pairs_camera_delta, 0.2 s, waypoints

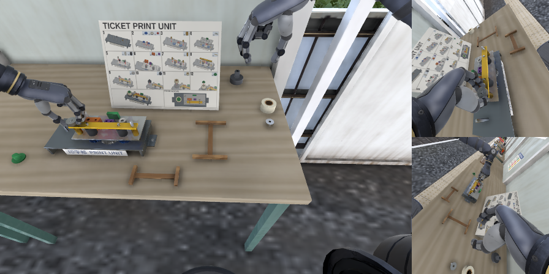R 129 -187 462, 1 64 76, -99 -8 7, 45, tips 15 17 124, 23 76 125, 7 76 125, -10 41 66, -21 39 60. L -398 -49 586, 1 64 77, -94 27 -21, 21, tips 17 -29 124, 24 -66 125, 5 -64 125, -10 -43 55, -22 -42 51. Base. Head -14 50. Camera 1377, -1 -64 -77

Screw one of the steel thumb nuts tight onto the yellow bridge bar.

R: position x=+1 y=+0 z=+0 grip=+1 thumb thumb_x=+0 thumb_y=+1 thumb_z=+0 index index_x=+0 index_y=+0 index_z=+0 middle middle_x=+0 middle_y=+0 middle_z=+0 ring ring_x=+0 ring_y=+0 ring_z=+0 little little_x=+0 little_y=+0 little_z=+0 | L: position x=+1 y=+1 z=-1 rotation rx=+0.0 ry=+8.5 rz=+10.2 grip=-21 thumb thumb_x=-6 thumb_y=-23 thumb_z=-9 index index_x=-3 index_y=+15 index_z=-4 middle middle_x=+1 middle_y=+11 middle_z=-5 ring ring_x=+0 ring_y=+0 ring_z=+0 little little_x=+1 little_y=+0 little_z=+1 | base forward=+0 left=+0 turn_left=+0.0 | head pan=+0.2 tilt=+0.0
